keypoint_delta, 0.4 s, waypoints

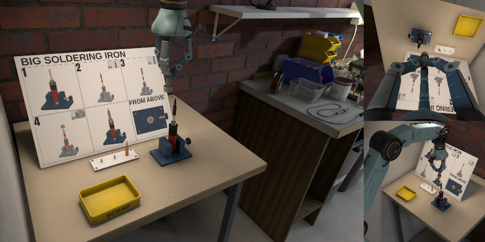R -13 221 644, 1 100 0, -97 1 -24, 8, tips 0 -11 146, 11 6 146, -11 6 146. Base. Camera 491, 4 49 87, 100 -9 0

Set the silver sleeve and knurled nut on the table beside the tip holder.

R353513451494499500511499499t500505497i494497496m507496496 B500500500
